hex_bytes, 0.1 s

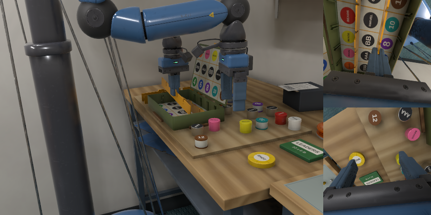R 169 239 767, 0 100 0, -9 0 100, 94. L 28 282 1041, 0 100 0, -95 0 -32, 2. Base. Camera 376, -2 31 95, 100 6 0

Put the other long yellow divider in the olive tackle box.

8008008008008008000008018048118078377FFFF8800800800
